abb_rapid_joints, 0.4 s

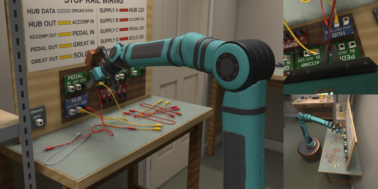R joints 24 1 100 26 32 -33, 786 -261 1039, 78 -9 -62, 12 99 0, 10. Base. Camera -80 788 1374, 49 -83 -27, -86 -51 1
MoveAbsJ [23.5,0.5,99.8,25.5,31.6,-32.8], vmax, fine, tool0;
g_MoveTo 10.1;
Set_base [0.0,0.0,0.0];

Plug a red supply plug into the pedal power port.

MoveAbsJ [23.2,1.5,99.0,25.8,30.8,-32.8], vmax, fine, tool0;
g_MoveTo 0.0;
Set_base [-0.2,0.0,0.0];
